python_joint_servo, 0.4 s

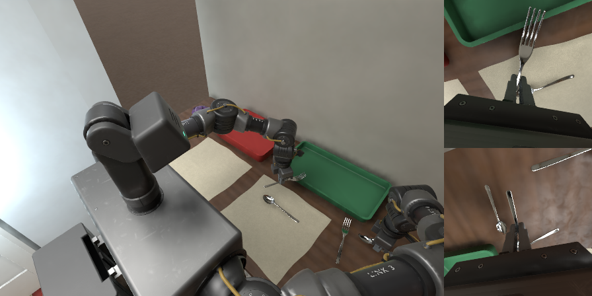R joints 90 33 -121 71 -60 9 41, 594 -363 898, 0 -1 -100, -100 1 0, 5. L joints 83 0 -105 60 -72 -2 -60, 597 50 907, 7 1 -100, -52 -86 -4, 7. Torso joints 823. Base. Camera 8 -310 1755, 45 58 -68, 73 -67 -9
right.servo_j([1.571, 0.580, -2.117, 1.248, -1.052, 0.161, 0.722])
right.gripper.move(0.005)
left.servo_j([1.454, 0.000, -1.827, 1.053, -1.264, -0.040, -1.045])
left.gripper.move(0.007)
torso.move(0.823)
base.move(0.000, 0.000, 0.000)

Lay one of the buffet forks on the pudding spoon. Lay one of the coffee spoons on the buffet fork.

right.servo_j([1.573, 0.576, -2.103, 1.295, -1.062, 0.136, 0.765])
left.servo_j([1.451, -0.011, -1.825, 1.081, -1.281, -0.028, -0.689])
left.gripper.move(0.005)
torso.move(0.824)
